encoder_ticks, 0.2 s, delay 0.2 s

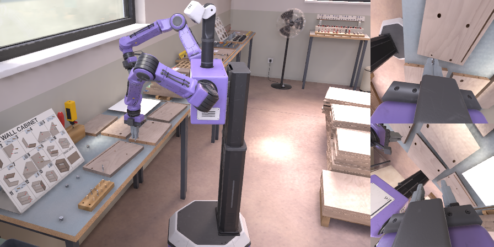R joints 158 21 0 95 29 -95 -12, 454 -272 1083, -27 37 -89, 52 -72 -45, 44. L joints 125 12 42 111 103 53 -50, 419 60 872, 0 0 -100, 95 -32 0, 5. Torso joints 741. Base. Camera 160 1604 1663, 0 -91 -42, -100 0 1
3845,2287,2051,3133,2382,963,1908,44,3473,2188,2522,3316,3221,2655,1475,5,741,0,0,2048

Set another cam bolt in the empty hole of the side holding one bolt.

3844,2287,2051,3132,2383,963,1909,44,3455,2180,2513,3310,3210,2637,1491,0,741,0,0,2048
